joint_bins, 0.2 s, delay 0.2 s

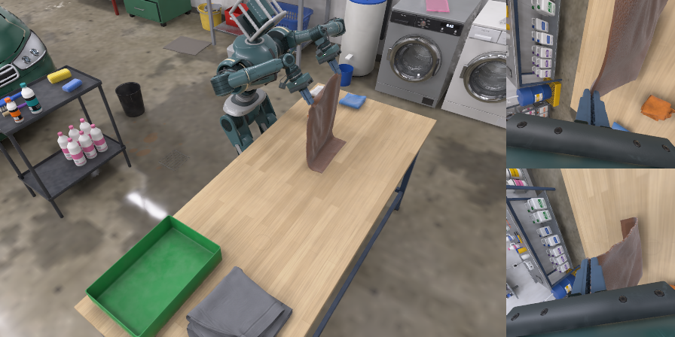R joints 132 52 -106 118 -94 77 -24, 484 -203 392, 62 1 -78, -78 0 -62, 4. L joints 110 25 -76 106 75 -100 -12, 484 54 416, 62 0 -79, -79 0 -62, 3. Torso joints 414. Base. Camera 1149 -1467 1350, -45 56 -69, 80 59 -4

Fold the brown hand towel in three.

125 131 127 135 132 130 132 2 123 129 129 134 135 125 134 1 128 128 128 128
